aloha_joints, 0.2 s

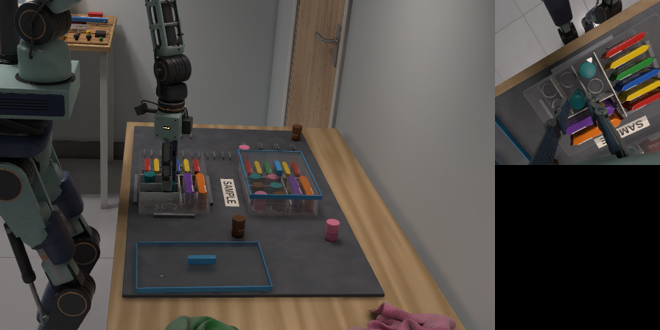R joints 22 36 -12 126 24 19 -41, 349 -205 72, 1 0 -100, 24 97 0, 35. Torso joints 407. Base. Camera 298 -1783 822, 14 90 -41, 99 -12 8
[0.381, 0.634, -0.218, 2.206, 0.412, 0.334, -0.711, 0.26, 0.407, 0.000, 0.000, 0.000]

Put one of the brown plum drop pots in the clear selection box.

[0.374, 0.623, -0.225, 2.208, 0.408, 0.343, -0.707, 0.33, 0.407, 0.000, 0.000, 0.000]
